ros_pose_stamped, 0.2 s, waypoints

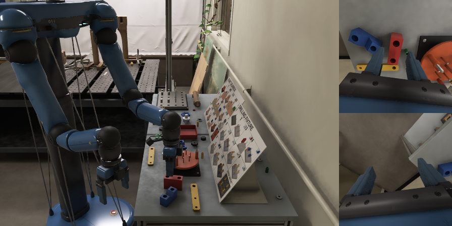R 586 -228 124, 0 0 -100, 0 100 0, 94. L 637 37 95, -1 0 -100, -45 89 0, 50. Base. Camera 1237 -743 798, -56 72 -41, 79 61 0
right_pose: {position: {x: 0.5856, y: -0.2280, z: 0.1237}, orientation: {x: 0.000, y: -1.000, z: 0.000, w: 0.000}}
right_gripper: {position: 0.0940}
left_pose: {position: {x: 0.6372, y: 0.0365, z: 0.0953}, orientation: {x: 0.232, y: -0.973, z: 0.001, w: 0.003}}
left_gripper: {position: 0.0496}
base: {forward: 0.0000, left: 0.0000, turn_left: 0.000}

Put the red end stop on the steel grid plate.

right_pose: {position: {x: 0.5855, y: -0.2284, z: 0.1232}, orientation: {x: 0.000, y: -1.000, z: 0.000, w: 0.000}}
left_pose: {position: {x: 0.6463, y: 0.0407, z: 0.0949}, orientation: {x: 0.229, y: -0.973, z: 0.000, w: -0.002}}
